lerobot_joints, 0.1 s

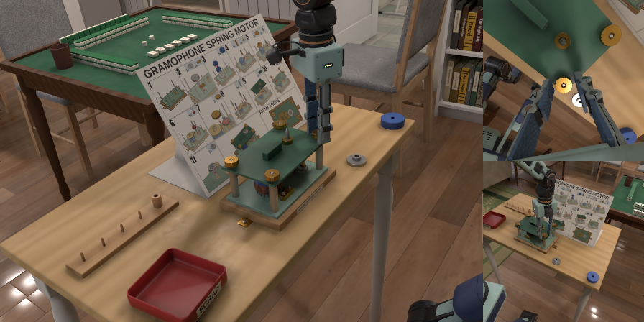R joints 8 17 -17 115 6 49 -69, 414 -164 123, -1 0 -100, 65 -76 0, 37. Torso joints 278. Camera 189 698 611, 36 -77 -53, -92 -37 -10
{"j1.pos": 8.3, "j2.pos": 16.8, "j3.pos": -16.8, "j4.pos": 115.2, "j5.pos": 5.9, "j6.pos": 49.1, "j7.pos": -69.1, "grip.pos": 27, "t1.pos": 278.2}

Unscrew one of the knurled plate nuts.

{"j1.pos": 3.6, "j2.pos": 17.3, "j3.pos": -21.9, "j4.pos": 115.2, "j5.pos": 7.6, "j6.pos": 49.0, "j7.pos": -40.8, "grip.pos": 27, "t1.pos": 278.2}
